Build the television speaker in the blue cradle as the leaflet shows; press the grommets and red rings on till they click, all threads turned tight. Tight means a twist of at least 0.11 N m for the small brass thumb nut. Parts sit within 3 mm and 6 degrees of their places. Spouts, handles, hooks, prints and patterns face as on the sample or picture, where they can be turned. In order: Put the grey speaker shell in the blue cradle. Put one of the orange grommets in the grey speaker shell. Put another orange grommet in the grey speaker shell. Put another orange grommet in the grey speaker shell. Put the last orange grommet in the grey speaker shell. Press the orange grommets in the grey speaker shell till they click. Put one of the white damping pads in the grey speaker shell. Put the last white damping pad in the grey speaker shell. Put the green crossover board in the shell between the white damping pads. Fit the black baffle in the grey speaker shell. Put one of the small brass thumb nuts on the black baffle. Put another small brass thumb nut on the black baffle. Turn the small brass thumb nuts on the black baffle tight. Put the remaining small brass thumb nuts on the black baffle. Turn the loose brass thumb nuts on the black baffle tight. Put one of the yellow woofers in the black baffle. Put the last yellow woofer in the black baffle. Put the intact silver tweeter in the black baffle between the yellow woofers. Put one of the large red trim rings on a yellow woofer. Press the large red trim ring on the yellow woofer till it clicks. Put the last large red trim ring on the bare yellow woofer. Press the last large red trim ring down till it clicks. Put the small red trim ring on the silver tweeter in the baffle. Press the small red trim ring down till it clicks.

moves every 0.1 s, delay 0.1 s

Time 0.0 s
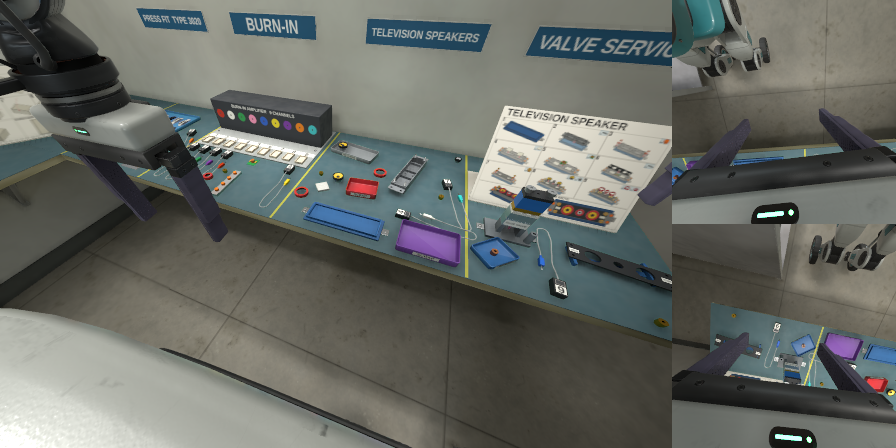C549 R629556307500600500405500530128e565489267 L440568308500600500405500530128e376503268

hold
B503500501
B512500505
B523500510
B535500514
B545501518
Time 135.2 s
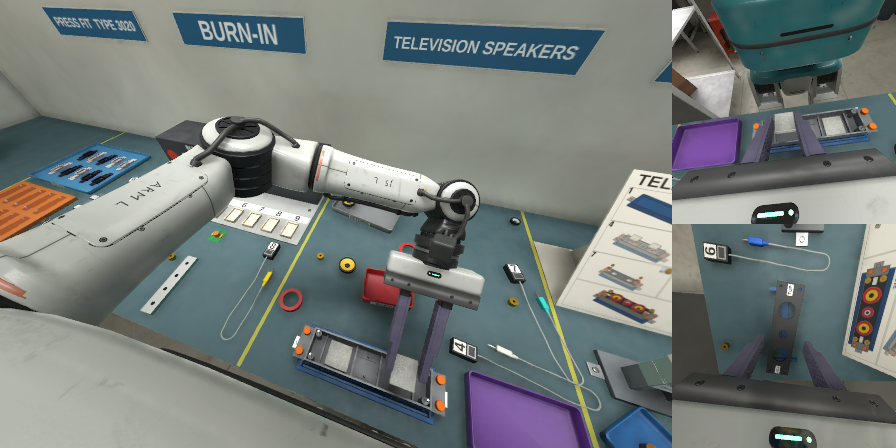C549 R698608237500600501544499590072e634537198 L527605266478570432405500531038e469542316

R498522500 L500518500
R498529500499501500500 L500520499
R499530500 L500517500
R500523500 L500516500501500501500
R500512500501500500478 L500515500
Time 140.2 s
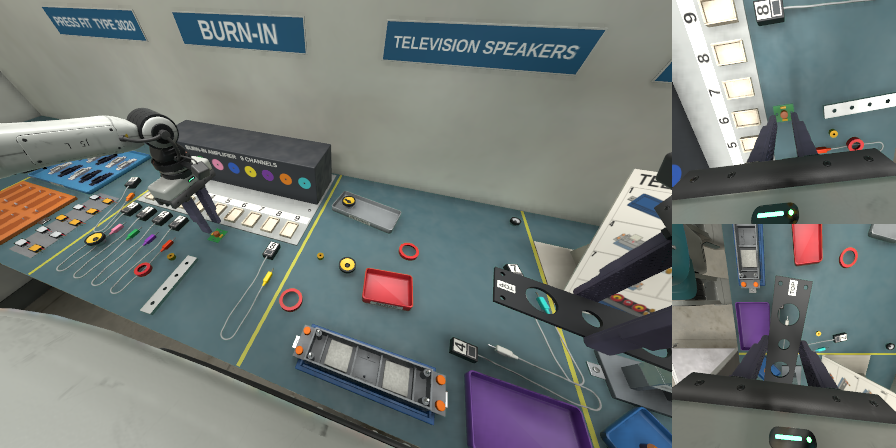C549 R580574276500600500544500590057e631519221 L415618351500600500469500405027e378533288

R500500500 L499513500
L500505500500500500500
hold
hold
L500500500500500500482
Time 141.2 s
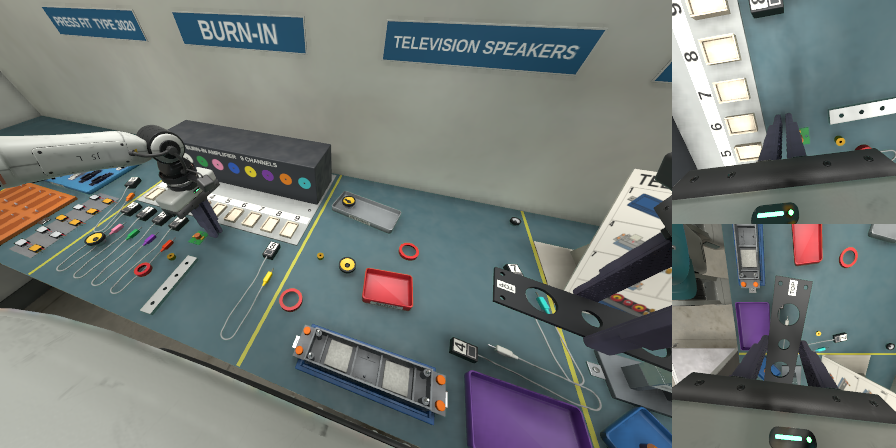C549 R580575276500600500544500590057e631520221 L415624351500600500469500405008e379534289

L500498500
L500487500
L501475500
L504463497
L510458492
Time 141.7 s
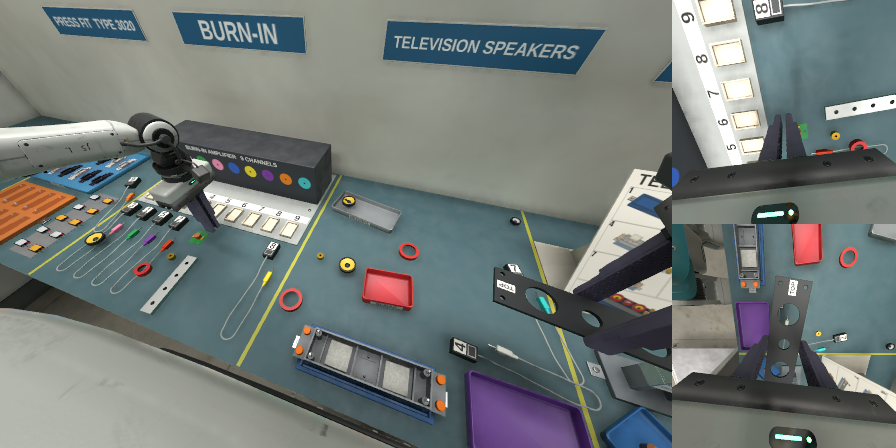C549 R580575276500600500544500590057e631519221 L415616351500600500469500405008e378534288

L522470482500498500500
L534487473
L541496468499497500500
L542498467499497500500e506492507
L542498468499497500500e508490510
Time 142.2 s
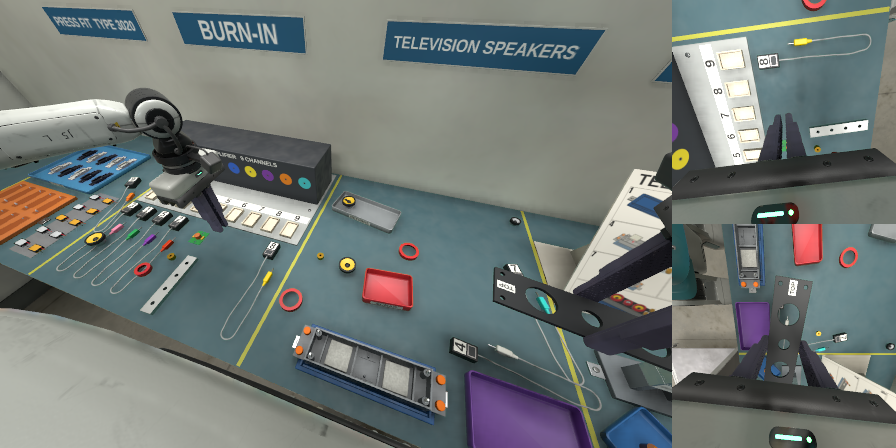C549 R580574276500600500544500590057e631519221 L431605338500600501473501404008e377532286

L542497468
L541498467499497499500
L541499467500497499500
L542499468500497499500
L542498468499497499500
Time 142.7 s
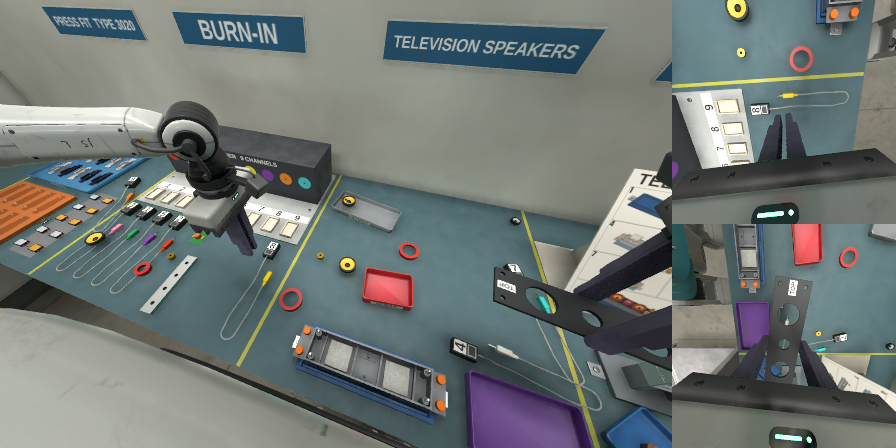C549 R580574276500600500544500590057e631519222 L454604321500600501477501403008e383527294

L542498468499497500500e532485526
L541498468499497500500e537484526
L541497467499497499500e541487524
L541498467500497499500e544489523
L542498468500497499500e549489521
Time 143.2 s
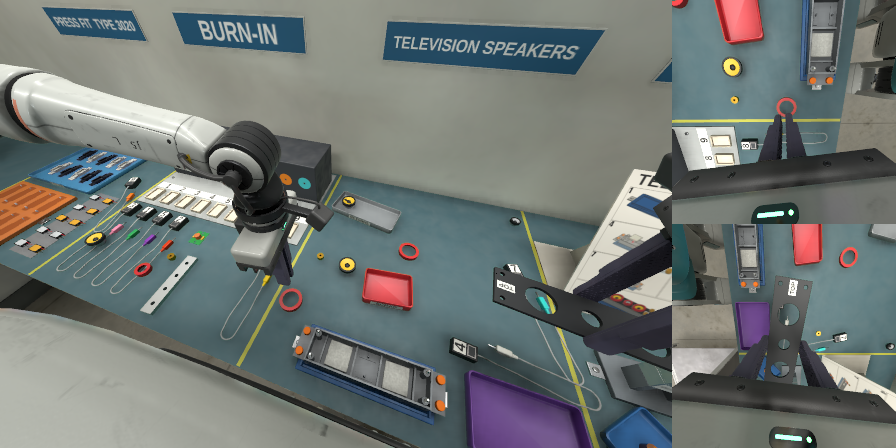C549 R580575276500600500544500590057e631519221 L477603303499600500483500401008e402520308

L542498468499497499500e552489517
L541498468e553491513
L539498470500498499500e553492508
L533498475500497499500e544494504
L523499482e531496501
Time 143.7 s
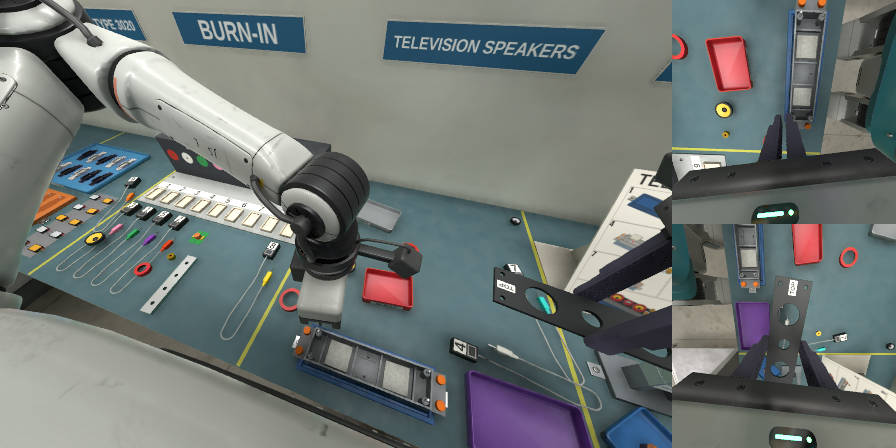C549 R580574276500600500544500590057e631519221 L499601286499600501487501401008e432514317

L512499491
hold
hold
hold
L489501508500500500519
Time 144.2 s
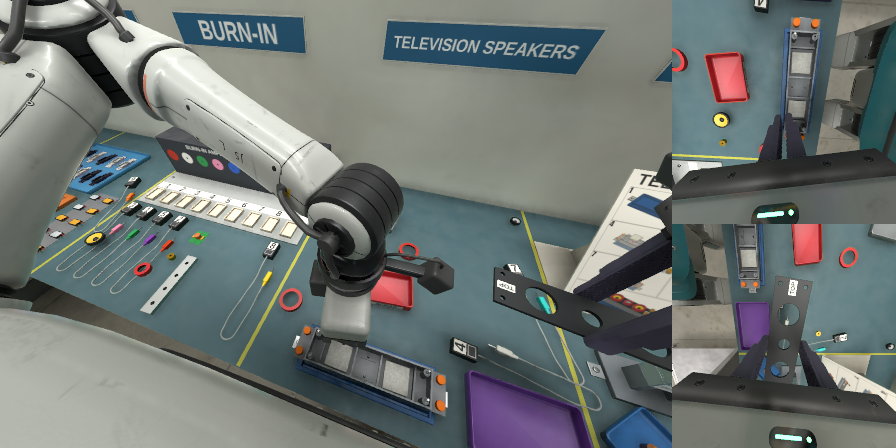C549 R580574276500600500544500590057e631519221 L504601283500600500489500401008e441513317

L476502516500501500500
L464503523500502500500
L458503528500502500500
L455503530500502500500
L454503530500503501500e442511480
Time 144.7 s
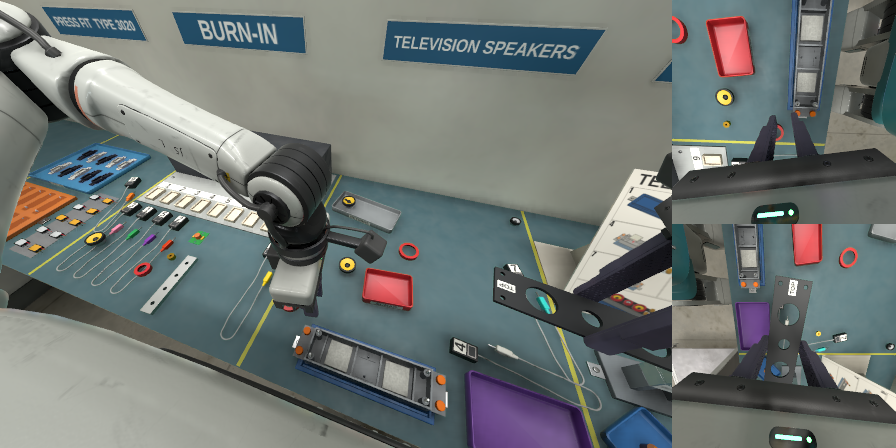C549 R580575276500600500544500590057e631520221 L487602294501600500486500401027e420516315

L454503530500503501500e446510475
L455502530e451513472
L455502531501502501500e457514471
L454503531501503501500e461514469
L454503531
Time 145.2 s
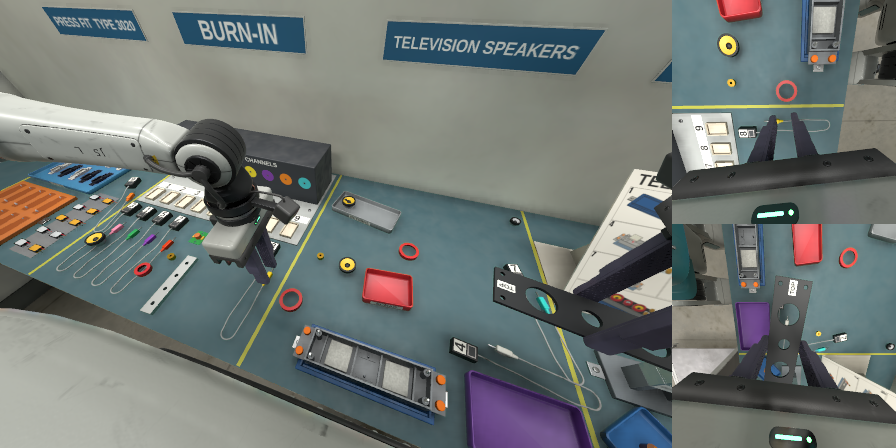C549 R580575276500600500544500590057e631520221 L462604310501600500481500402027e391524300

L455503531500502501500
L455503531500503501500
L454503531501503501500
L454503531501502501500
L455503530501502501500
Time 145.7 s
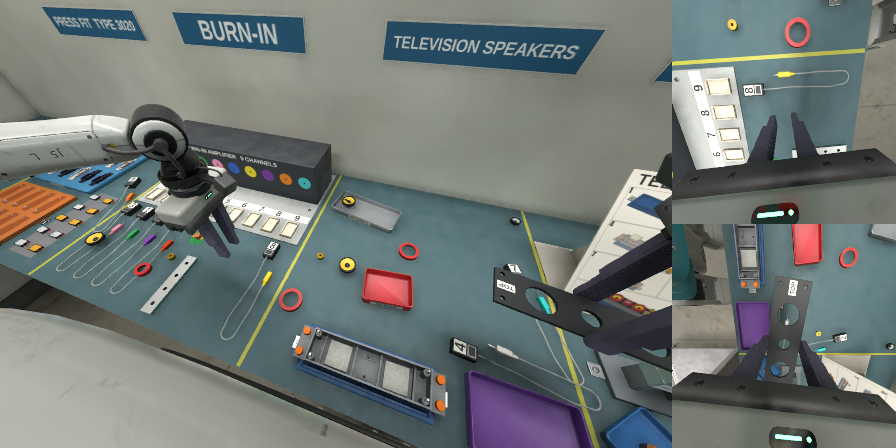C549 R580575276500600500544500590057e631520221 L437606326501600500477500403027e376532284

L455502530501503501500
L455502531
L455503531500502500500
L457503529500503500500
L465502524
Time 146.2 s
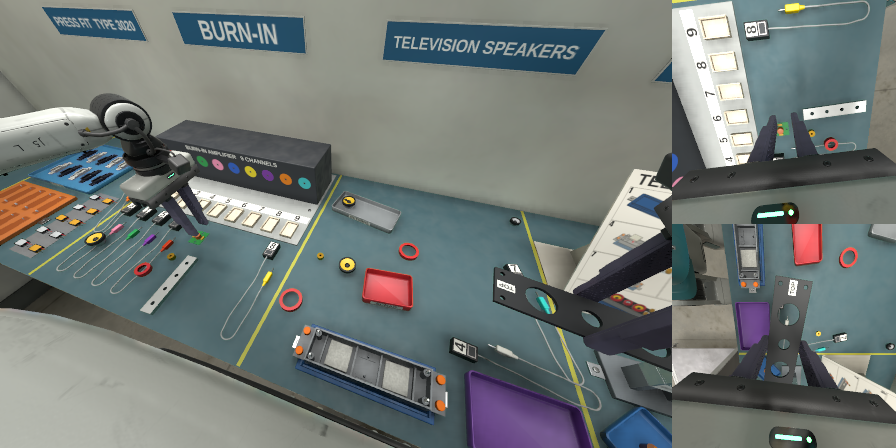C549 R580575276500600500544499590057e631520221 L412607343501600499473500404027e372535279

L475501517501501501500
L487501509
L496500504
hold
hold
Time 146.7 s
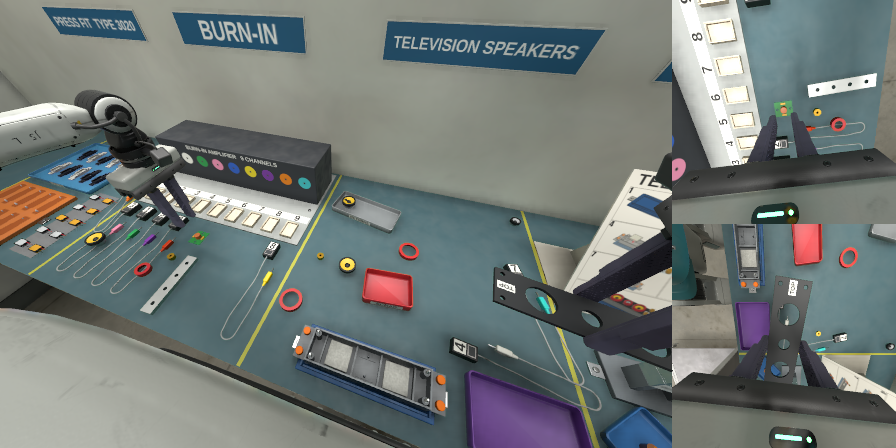C549 R580575276500600500544500590057e631520221 L402608349501600500471500404027e373535280

hold
hold
L501512500e502498501
L501524500e502499503
L500531500e502501504
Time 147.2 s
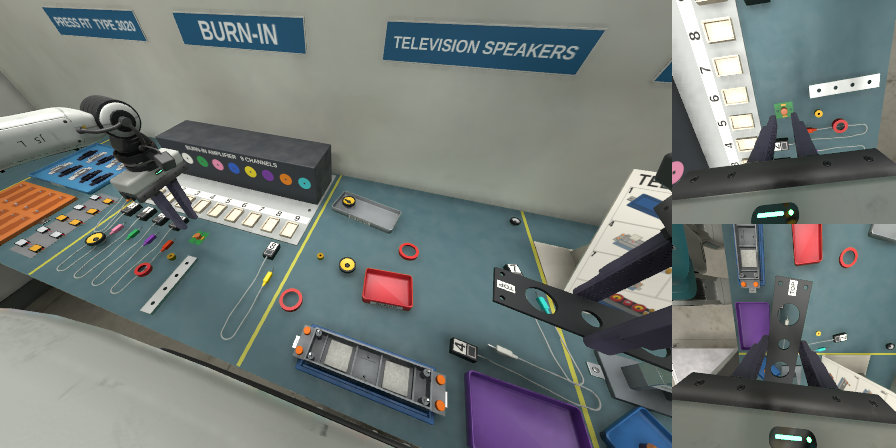C549 R580575276500600500544499590057e631520222 L402612349500600500471500404027e373535280

L499532499
L500524499
L500513500
L500505500
hold
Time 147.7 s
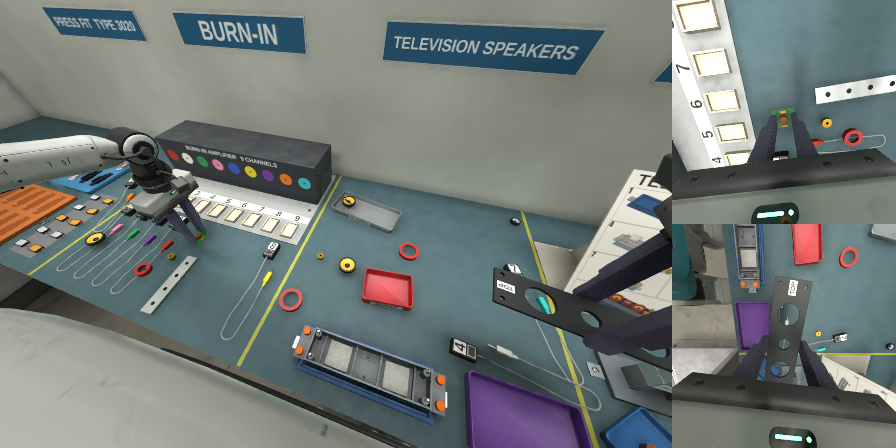C549 R580575276500600500544500590057e631520221 L402624349500600500471500404027e374536282

L500500500
L500500500500500500482
L500500500
hold
hold
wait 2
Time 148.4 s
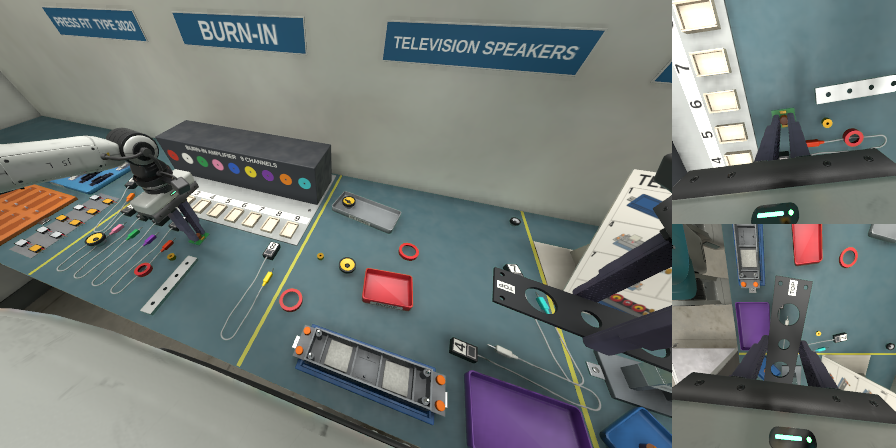C549 R580575276500600500544500590057e631520221 L402624349500600500471500404014e374536282

L500498500
L500488500500500500494
L501475500
L504463498
L509458493
L523469485499499500500
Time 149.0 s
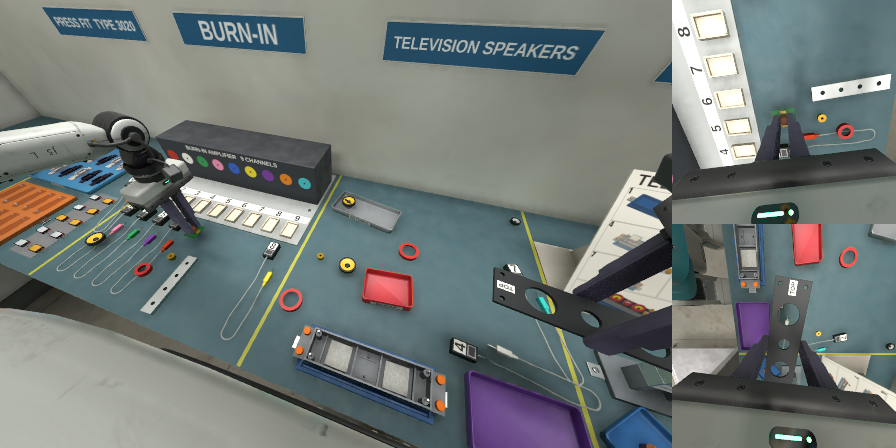C549 R580575276500600500544500590057e631520221 L403614348500600501471501404014e373535280

L536486476499498500500
L542495472
L543498471500498500500
L544499471
L544499471499498499500e507492510
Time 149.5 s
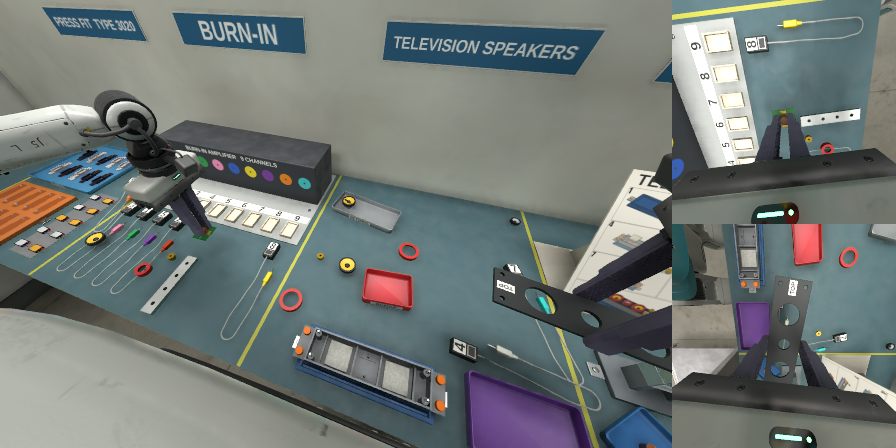C549 R580575276500600500544500590057e631520221 L422605336499600501474501403014e373535279

L543498471499497499500
L543498472
L543499471499498499500
L544498472499498499500
L544498471500498499500e523486526
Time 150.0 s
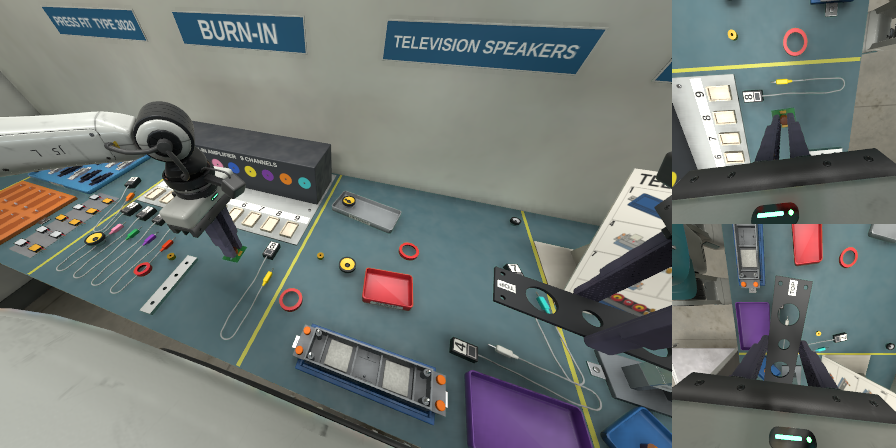C549 R580574276500600500544500590057e631519221 L445604321499600500478500402014e378529288

L543498471500498499500e528483527
L543498471500497499500
L543498472499497499500
L543498471499498499500
L544498472500498499500e549486526
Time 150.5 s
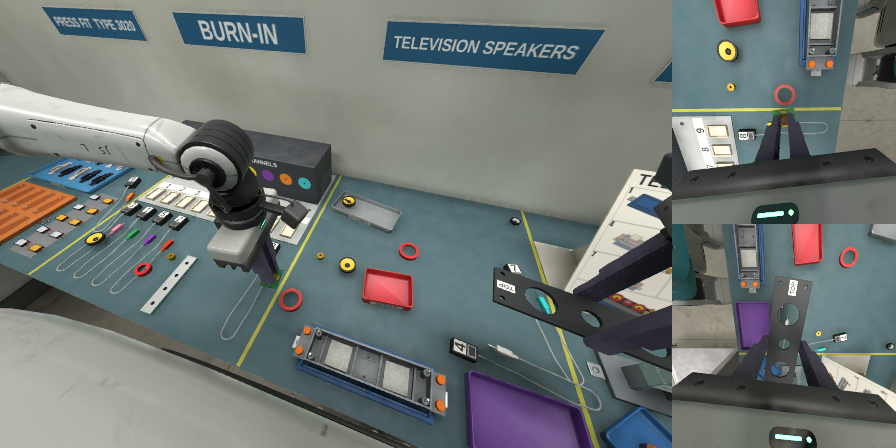C549 R580575276500600500544500590057e631519221 L469603305499600501482500402014e396521304

L544498471500498499500e554485522
L543498471499498499500e557488517
L543498472499498499500
L541498474499497499500
L533498478
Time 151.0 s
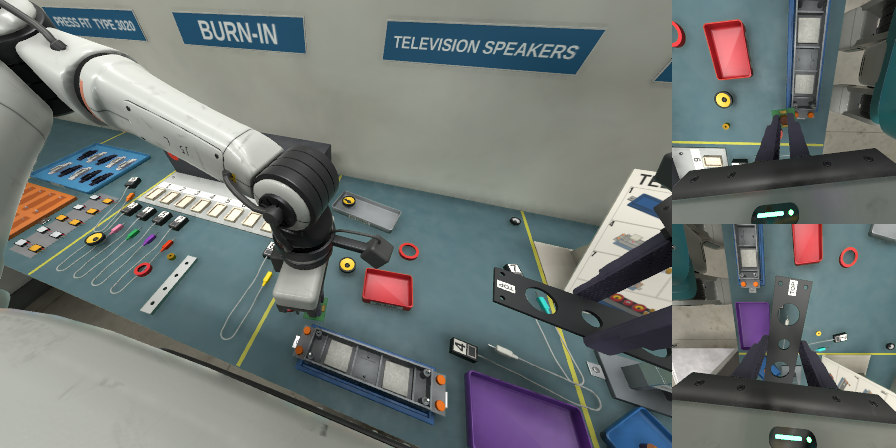C549 R580575276500600500544500590057e631519221 L493602289499600500486500401014e426514316

L524499484500499499500
L512500492
hold
hold
hold
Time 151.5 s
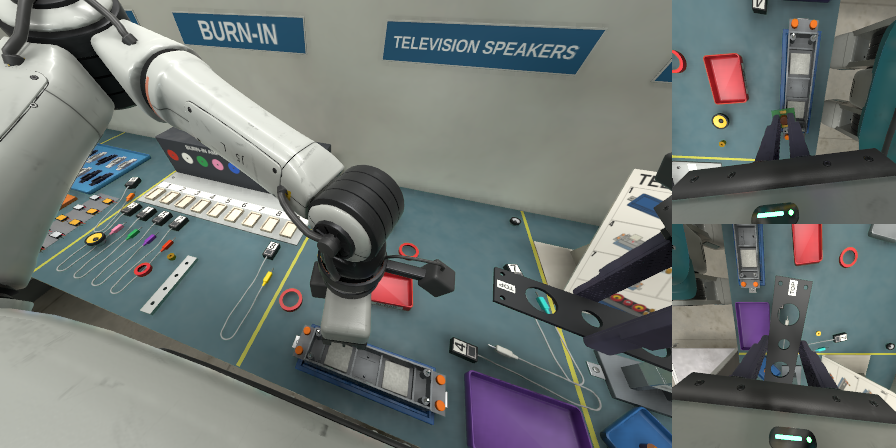C549 R580575276500600500544500590057e631520221 L504601282500600500488500401014e441513317

L500500500 B500500499
B497500489
B491500472
R501500498 B486501455
L501499498 B484501447
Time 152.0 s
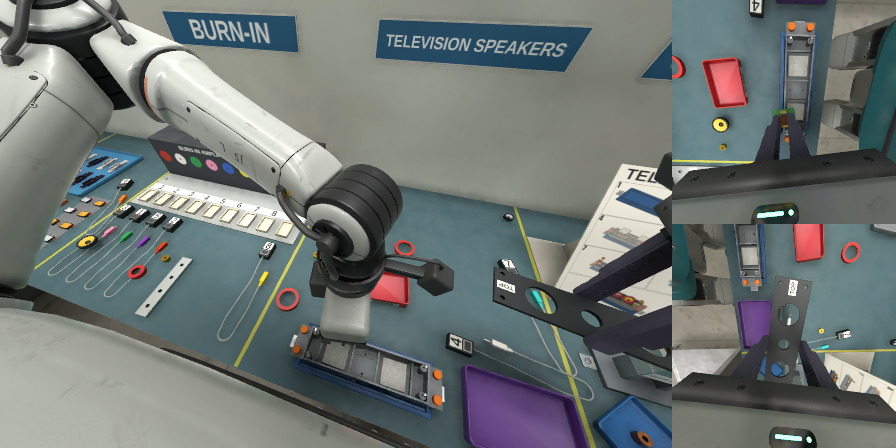C549 R580575276500600500544500590057e631519221 L504601282500600500488500401014e441513316

B485501449
L500500501 B488500459
R499499501499500500500 B493500476
hold
R499500502
